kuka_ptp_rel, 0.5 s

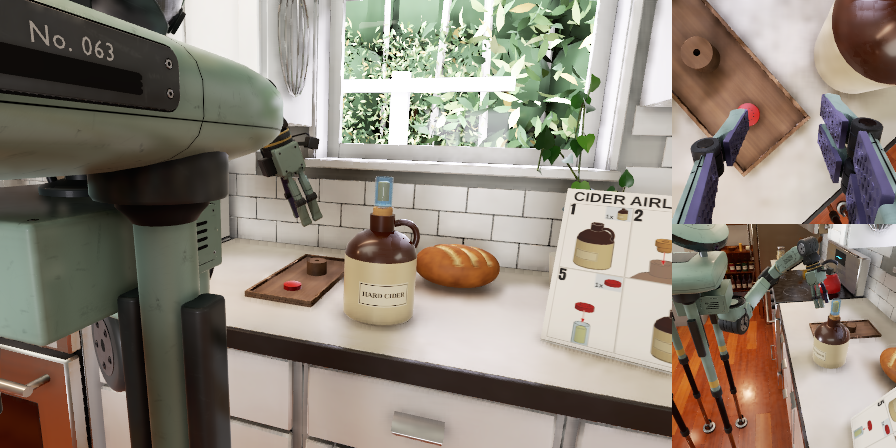R joints -63 104 49 110 65 99 -16, 642 -20 196, 28 -26 -92, -68 -73 0, 58. Torso joints 604. Base. Camera -143 -344 338, 93 30 -19, 31 -95 3

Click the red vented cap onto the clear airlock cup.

PTP_REL {A1 -5.29, A2 -10.16, A3 9.98, A4 5.24, A5 10.25, A6 -4.43, A7 5.90}
